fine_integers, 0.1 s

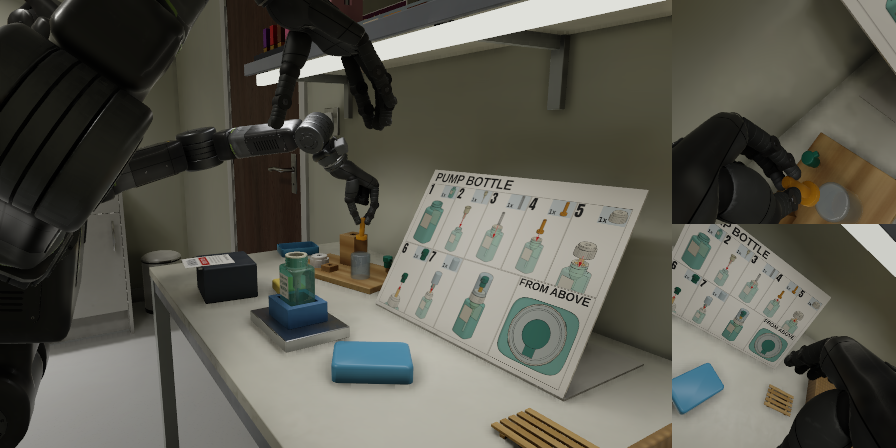R 394 -348 360, 0 0 -100, 100 0 0, 96, tips 15 -12 123, 21 106 124, 4 106 125, -13 107 122, -28 104 102. L 671 112 148, 2 0 -100, -100 2 -2, 3, tips 15 -37 124, 24 -56 126, 6 -54 125, -10 -41 61, -21 -40 55. Base. Camera 175 -870 347, 39 90 -19, 92 -40 -1
39382,-34778,36019,-22217,-22185,-12,9600,1494,-1203,12306,2111,10565,12424,395,10632,12533,-1254,10668,12163,-2815,10435,10223,67098,11174,14817,-21969,22307,-168,326,1503,-3657,12370,2372,-5565,12577,609,-5401,12512,-965,-4054,6089,-2055,-3976,5518,0,0,0

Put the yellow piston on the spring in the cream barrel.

39424,-34784,36003,-22227,-22194,-7,9600,1492,-1200,12307,2113,10562,12425,393,10631,12533,-1256,10666,12164,-2816,10434,10224,62852,7466,17142,-21207,22987,-296,0,1610,-4517,12116,2277,-4871,12283,627,-5025,12321,-967,-4052,5882,-2059,-3962,5319,-5,9,2
